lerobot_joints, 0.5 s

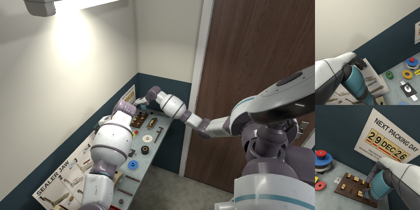R joints 31 32 8 84 28 -75 -2, 730 -556 942, 1 0 -100, 99 -15 1, 11, tips 22 36 153, 23 80 155, 9 54 92. L joints 84 20 -76 102 44 -93 74, 688 -96 1150, 0 0 -100, -100 0 0, 119, tips 21 13 152, 30 -130 154, 6 -130 154. Torso joints 568. Base. Camera 224 475 1884, 26 -75 -60, -94 -34 1
{"right_j1.pos": 30.6, "right_j2.pos": 31.6, "right_j3.pos": 7.9, "right_j4.pos": 84.3, "right_j5.pos": 28.3, "right_j6.pos": -74.9, "right_j7.pos": -1.9, "right_grip.pos": 9, "right_thumb_x.pos": 21.6, "right_thumb_y.pos": 36.1, "right_thumb_z.pos": 153.2, "right_index_x.pos": 23.2, "right_index_y.pos": 80.2, "right_index_z.pos": 154.8, "right_middle_x.pos": 8.9, "right_middle_y.pos": 54.4, "right_middle_z.pos": 92.4, "left_j1.pos": 84.2, "left_j2.pos": 20.2, "left_j3.pos": -75.6, "left_j4.pos": 102.0, "left_j5.pos": 43.9, "left_j6.pos": -93.3, "left_j7.pos": 74.2, "left_grip.pos": 100, "left_thumb_x.pos": 21.4, "left_thumb_y.pos": 13.5, "left_thumb_z.pos": 151.9, "left_index_x.pos": 30.0, "left_index_y.pos": -129.6, "left_index_z.pos": 153.6, "left_middle_x.pos": 5.8, "left_middle_y.pos": -130.1, "left_middle_z.pos": 154.5, "t1.pos": 567.9, "forward.pos": 0.0, "left.pos": 0.0, "turn_left.pos": 0.0}

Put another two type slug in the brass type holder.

{"right_j1.pos": 34.3, "right_j2.pos": 30.0, "right_j3.pos": 6.0, "right_j4.pos": 76.9, "right_j5.pos": 26.8, "right_j6.pos": -70.9, "right_j7.pos": -4.1, "right_grip.pos": 9, "right_thumb_x.pos": 21.8, "right_thumb_y.pos": 36.1, "right_thumb_z.pos": 153.2, "right_index_x.pos": 23.2, "right_index_y.pos": 80.2, "right_index_z.pos": 154.8, "right_middle_x.pos": 8.9, "right_middle_y.pos": 54.2, "right_middle_z.pos": 91.7, "left_j1.pos": 84.1, "left_j2.pos": 20.3, "left_j3.pos": -75.6, "left_j4.pos": 102.0, "left_j5.pos": 43.9, "left_j6.pos": -93.2, "left_j7.pos": 74.2, "left_grip.pos": 100, "left_thumb_x.pos": 21.3, "left_thumb_y.pos": 13.5, "left_thumb_z.pos": 151.9, "left_index_x.pos": 30.0, "left_index_y.pos": -129.5, "left_index_z.pos": 153.6, "left_middle_x.pos": 5.8, "left_middle_y.pos": -130.1, "left_middle_z.pos": 154.5, "t1.pos": 568.4, "forward.pos": -0.1, "left.pos": 0.1, "turn_left.pos": 0.0}
